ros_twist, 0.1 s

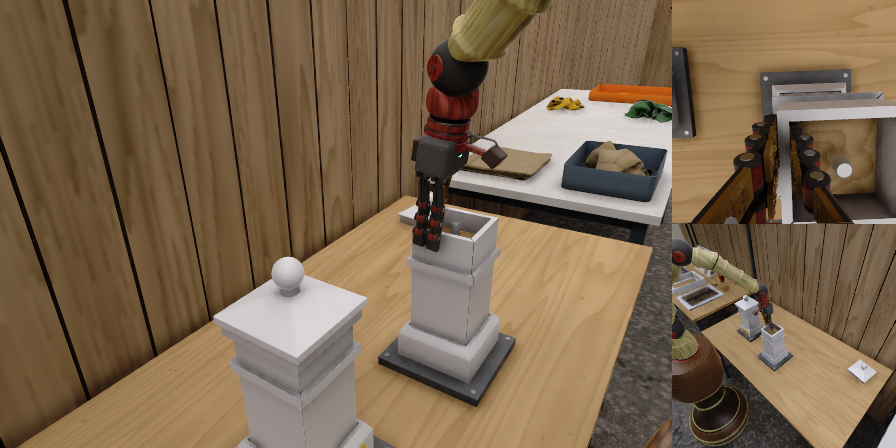R 574 -142 1018, 12 2 -99, 19 -98 1, 9. Base. Camera 125 459 1388, 68 -60 -42, -67 -74 -5

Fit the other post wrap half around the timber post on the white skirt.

twist: {linear: {x: 0.000, y: 0.000, z: 0.000}, angular: {x: 0.00, y: 0.00, z: 0.00}}
gripper: {position: 0.024}
cmd_vel: {linear: {x: 0.000, y: 0.000}, angular: {z: 0.00}}
